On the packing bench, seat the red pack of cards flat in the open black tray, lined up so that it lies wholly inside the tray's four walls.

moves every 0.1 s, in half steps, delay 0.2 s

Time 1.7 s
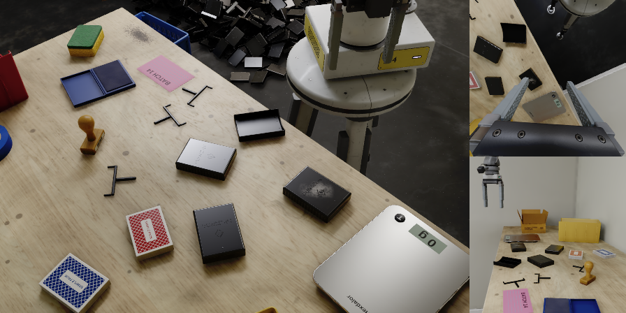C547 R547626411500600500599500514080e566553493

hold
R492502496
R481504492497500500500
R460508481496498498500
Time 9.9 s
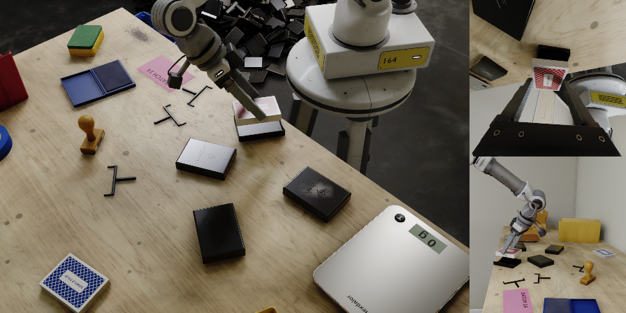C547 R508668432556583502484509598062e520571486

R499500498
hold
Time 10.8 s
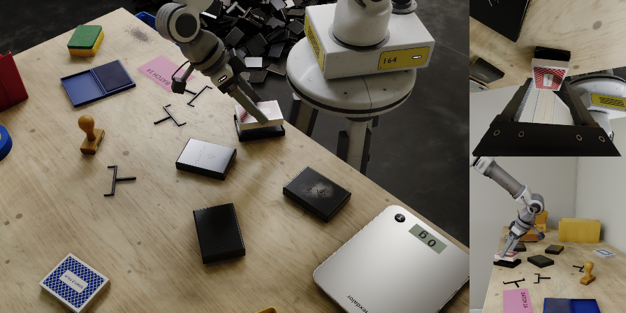C547 R508670432556583502484509598062e519572485

R500510500
R498510501
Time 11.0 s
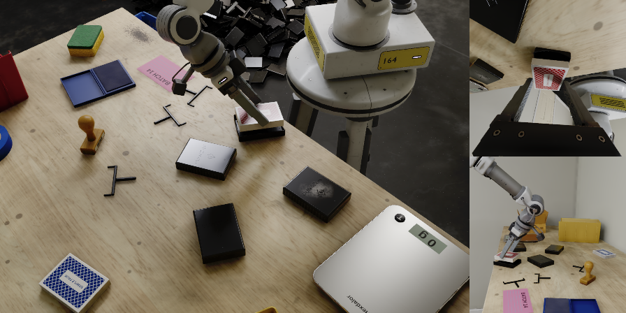C547 R508671432556583502484509598062e519572485

R498508501
R501506504
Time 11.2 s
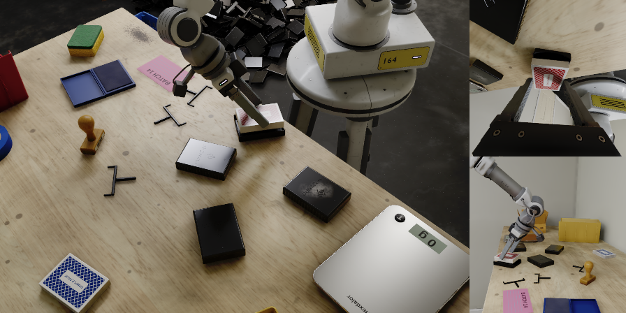C547 R508672432556583502484509598062e518572485

R500506503502500499500
R500506503506500501500
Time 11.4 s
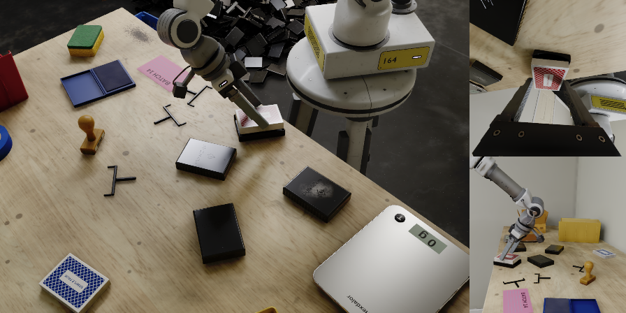C547 R508673432556583502484509598062e518573485

R499508498508500501500
R500510497510500503500
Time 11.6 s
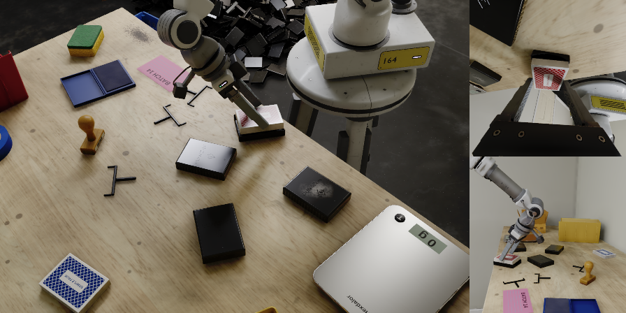C547 R508674432556583503484507599062e518573484

R500510497508500501500
R502508499507500502500
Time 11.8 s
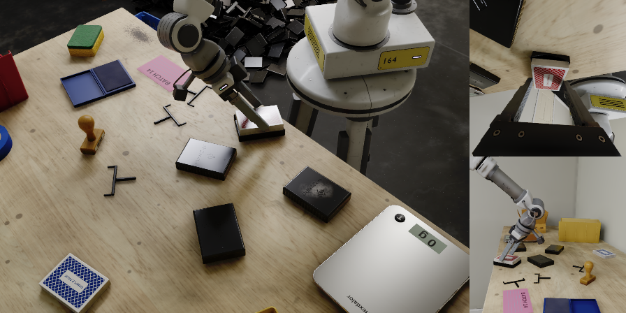C547 R508675432556583506484503599062e517574483

R500506500
R500504500503500500500
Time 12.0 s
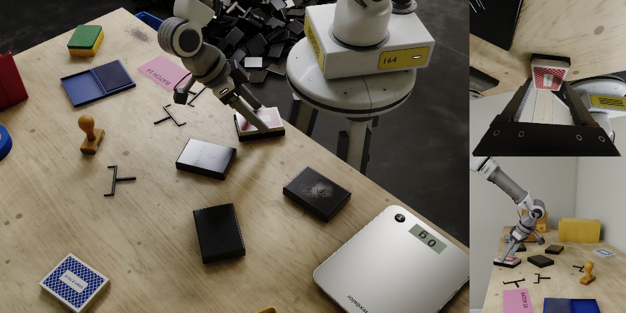C547 R508675432556583507484502599062e517574482

hold
hold
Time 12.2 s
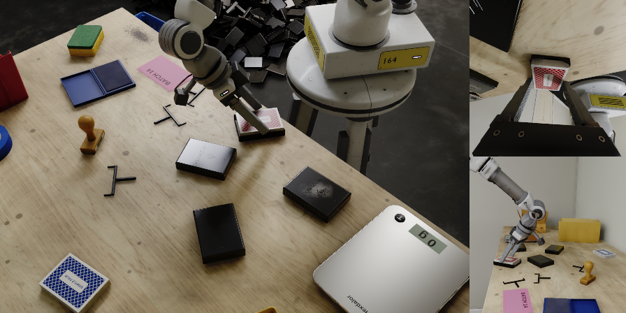C547 R508676432555583508484501599062e517575481

hold
R500500500500500500518
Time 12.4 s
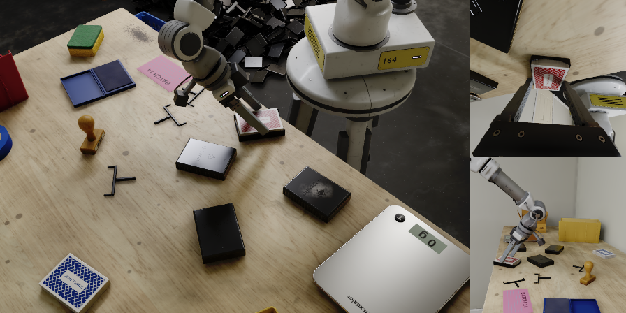C547 R508676432555583509484500599062e517575481

hold
hold
hold
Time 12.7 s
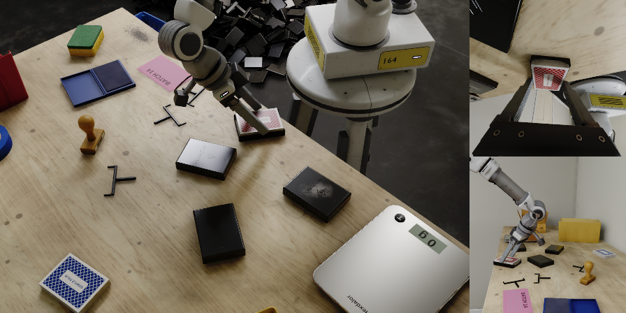C547 R508676432555583509484500599079e517575481

R500494500
R500486500
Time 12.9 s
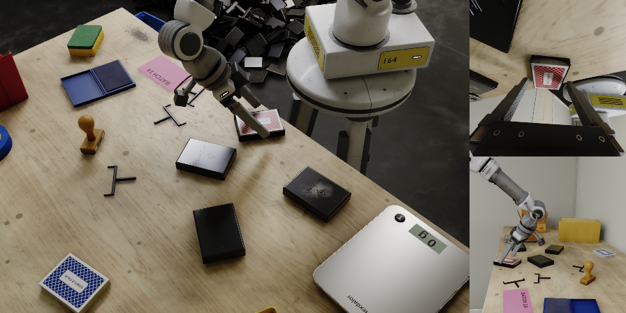C547 R508676432555583509484500599080e517575481

R494468499
R489450499
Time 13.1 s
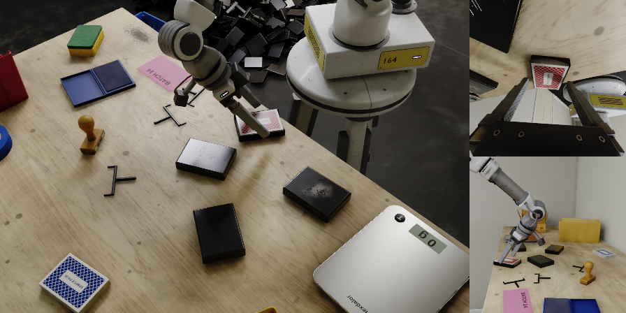C547 R508675432555583509484500599080e518574481

R482434496
R476424496
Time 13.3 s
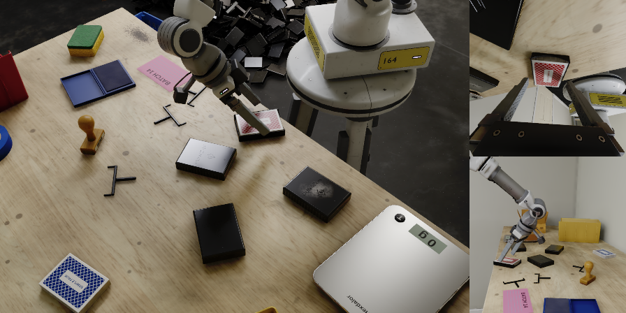C547 R507672432555583509484500599080e519573482

R475430497
R478446497
